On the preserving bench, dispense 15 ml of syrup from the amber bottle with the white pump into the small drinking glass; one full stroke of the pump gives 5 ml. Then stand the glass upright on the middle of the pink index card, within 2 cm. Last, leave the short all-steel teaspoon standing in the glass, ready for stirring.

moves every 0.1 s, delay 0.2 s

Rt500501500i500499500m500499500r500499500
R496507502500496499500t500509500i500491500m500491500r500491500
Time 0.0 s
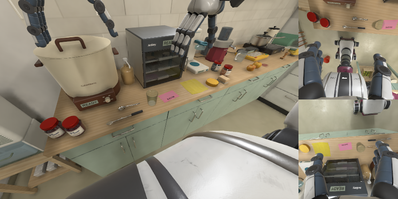C544 R539529343500600500410500457126t500425645i523574647m500574647r477574647e605497307 L459515319500600500590500543126t500576645i523426647m500426647r477426647e426472249

R489518506500491496500t500512500i500488500m500488500r500488500
R482529511500485494500t500511500i500489500m500489500r500489500
R477537514500480492500t500502501i500501500m500501500r500501500
R476541515500478491500t500509502i500497501m500497501r500497501
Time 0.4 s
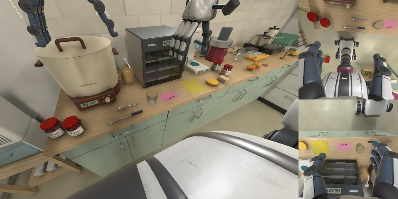C544 R534538347507600500418506443108t500436646i523561647m500561647r477561647e601496311 L460515319500600500590500543126t500576645i523426647m500426647r477426647e426472249

R476540514500477491500t500500499i500498499m500498499r500498499
R477538512500477491500t500501498i500497499m500497499r500497499
R477537511501478491500t500499499i500501500m500501500r500501500
R478535510501478491500t500511501i500495501m500495501r500495501
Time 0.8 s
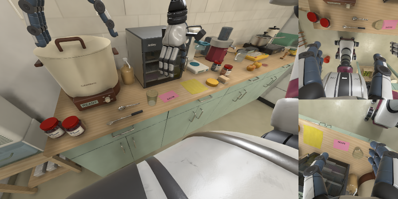C544 R524555352521598504444515419105t500438646i523560647m500560647r477560647e588496319 L460515319500600500590500543126t500576645i523426647m500426647r477426647e426472249

R480532508501478490500t500500499i500499500m500499500r500499500e469506516
R481529507501478490500t500505501i500496500m500496500r500496500e469506514
R482527506501479490500t500496499i500502499m500502499r500502499e469506512
R483525504502479489500
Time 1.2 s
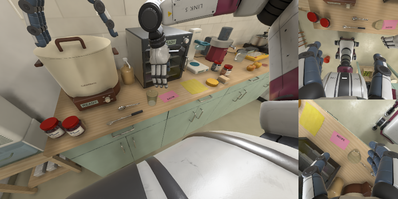C544 R516569356533593514476522406099t500441646i523558647m500558647r477558647e573498326 L459515319500600500590500543126t500576645i523426647m500426647r477426647e426472249

R484523502502479489500
R486520501502479488500
R487518500502479488500
R488516498502480487500
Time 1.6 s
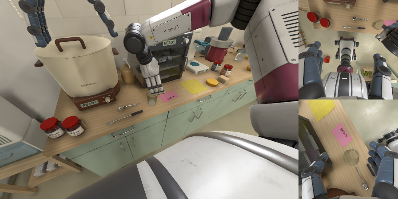C544 R509579358543586528511526404104t500438645i523560647m500560647r477560647e559500330 L460515319500600500590500543126t500576645i523426647m500426647r477426647e426472249

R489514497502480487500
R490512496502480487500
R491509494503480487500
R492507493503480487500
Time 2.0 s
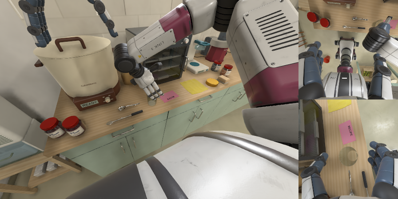C544 R505584357547577542540524411104t500438645i523560646m500560646r477560646e547500330 L459515319500600500590500543126t500576645i523426647m500426647r477426647e426472249

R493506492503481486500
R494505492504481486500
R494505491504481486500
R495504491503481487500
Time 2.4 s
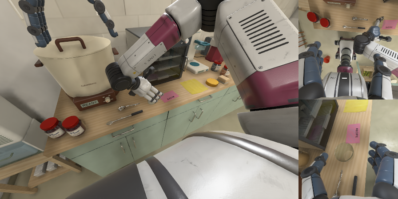C544 R502586354547565560568516429104t500438645i523560646m500560646r477560646e537500328 L459515319500600500590500543126t500576645i523426647m500426647r477426647e426472249

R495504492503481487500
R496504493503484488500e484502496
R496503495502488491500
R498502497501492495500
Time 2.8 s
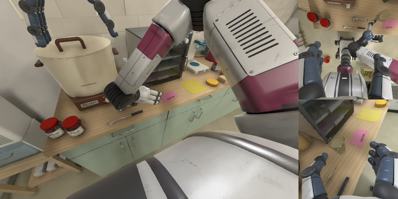C544 R500588351540553575587504451104t500438645i523560646m500560646r477560646e528500325 L459515319500600500590500543126t500576645i523426647m500426647r477426647e426472249

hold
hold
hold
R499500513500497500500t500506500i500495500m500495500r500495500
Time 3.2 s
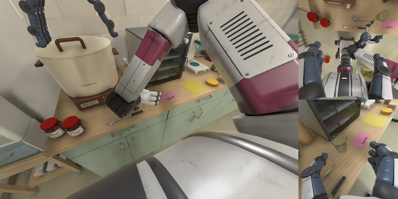C544 R499588350537550578590500457104t500438645i523560646m500560646r477560646e527500325 L459515319500600500590500543126t500576645i523426647m500426647r477426647e426472249

R499500527500494500500
R500505537500492500500i500495500m500495500r500495500
R501511540500491500500i500495500m500495500r500495500
R503522533500494500500i500495500m500495500r500495500
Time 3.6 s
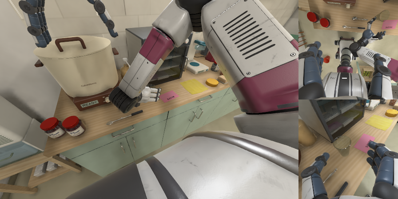C544 R499590362530550581594500465094t500443645i523555646m500555646r477555646e531500327 L459515319500600500590500543126t500576645i523426647m500426647r477426647e425472249

R505530524500497500500t500501500i500495500m500495500r500495500
R505530518t500503500i500497500m500497500r500497500
R505526515t500504499
R504519512t500502500
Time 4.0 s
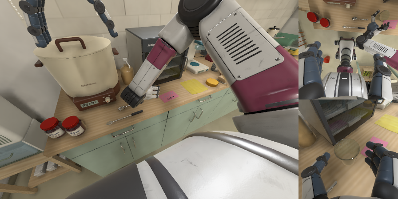C544 R500600372527550582595499469089t500444645i523551646m500551646r477551646e533508331 L459515319500600500590500543126t500576645i523426647m500426647r477426647e426472249

R503514509t500503500i500497500m500497500r500497500
R502508505i500499500m500499500r500499500
hold
R500500500i500501500m500501500r500501500
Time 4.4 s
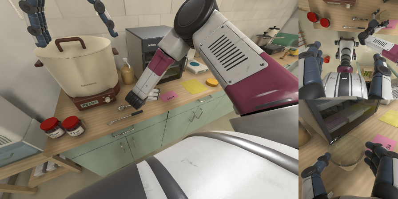C544 R502607376527550582595500469084t500447645i523549646m500549646r477549646e532513333 L459515319500600500590500543126t500576645i523426647m500426647r477426647e426472249

hold
Rt500504500i500495500m500495500r500495500
Rt500505500
Rt500505500i500495500m500495500r500495500
Rt500504500i500495500m500495500r500495500
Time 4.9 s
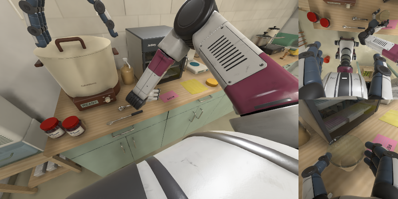C544 R502606376527550582595500470079t500450645i523546646m500546646r477546646e532513333 L459515319500600500590500543126t500576645i523426647m500426647r477426647e426472249

Ri500495500m500495500r500495500
Rt500502500i500495500m500495500r500495500
Rt500503500i500495500m500495500r500495500
Rt500504500i500495500m500495500r500495500
Rt500504500i500495500m500495500r500495500
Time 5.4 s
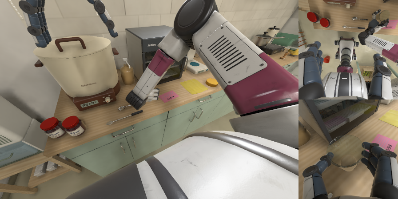C544 R502606376526550582595500470069t500454645i523540646m500540646r477540646e532513333 L459515319500600500590500543126t500576645i523426647m500426647r477426647e426472249

Rt500505500i500495500m500495500r500495500
Rt500505500i500495500m500495500r500495500
Rt500499500i500495500m500499500r500495500
Rt500499500i500500501r500495500
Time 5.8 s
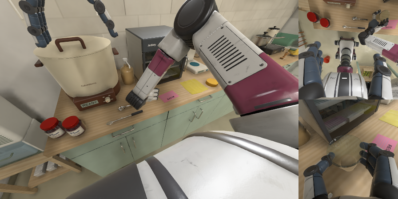C544 R502606376526550582595500470061t500457645i523535646m500536646r477535646e532513333 L459515319500600500590500543126t500576645i523426647m500426647r477426647e426472249

Rt500504500i500499500m500498500r500499500
Rt500514498i500495499m500494499r500496499
Rt500523496i500490498m500490498r500492498
R500498500t500524495i500488498m500488498r500490498
R498487500500499500500t500523496i500487498m500487498r500488498
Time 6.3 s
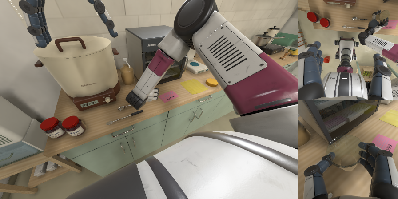C544 R502606376526550582595500470058t500459645i523533647m500535646r477533646e532513333 L459515319500600500590500543126t500576645i523426647m500426647r477426647e426472249

R494476500500496500500m500486498r500487498
R485476500500490500500
R476481502500483500500
R469486506500480500500
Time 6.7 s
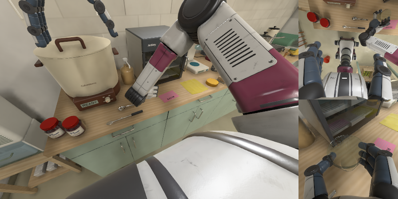C544 R498599376520550584597500477057t500460645i523533647m500534647r477532647e535507331 L459515319500600500590500543126t500576645i523426647m500426647r477426647e426472249

R465488511500479500500
R462489517500479501500
R461490520500480501500
R468491519500483500500
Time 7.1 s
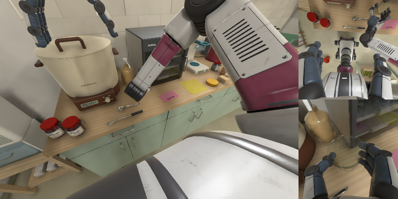C544 R481593382491550586599500510057t500460645i523533647m500534647r477532647e537503330 L459515319500600500590500543126t500576645i523426647m500426647r477426647e426472249

R477493514500488500500
R488496507500494501500
hold
R499500501
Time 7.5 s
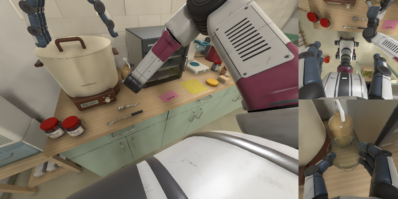C544 R472591387479550584597500524057t500460645i523533647m500534647r477532647e538503330 L459515319500600500590500543126t500576645i523426647m500426647r477426647e426472249

R500500500501499500500
R500500500
R500500500500500500500
hold
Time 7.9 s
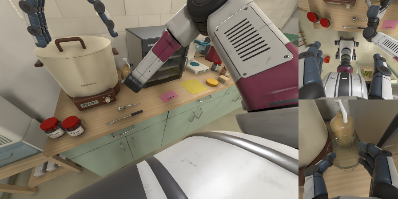C544 R472591387478550584597500525057t500460645i523533647m500534647r477532647e538503330 L459515319500600500590500543126t500576645i523426647m500426647r477426647e426472249

hold
R499507508
R497515517
R495521523500499500500
R495522524
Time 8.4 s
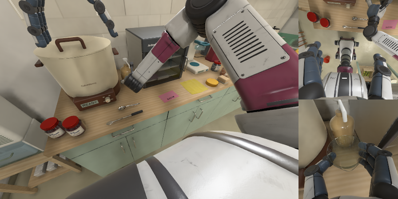C544 R471594390478550584597500525057t500460645i523533647m500534647r477532647e536506332 L459515319500600500590500543126t500576645i523426647m500426647r477426647e426472249

R496520519
R497517512
R499515506
R500512503
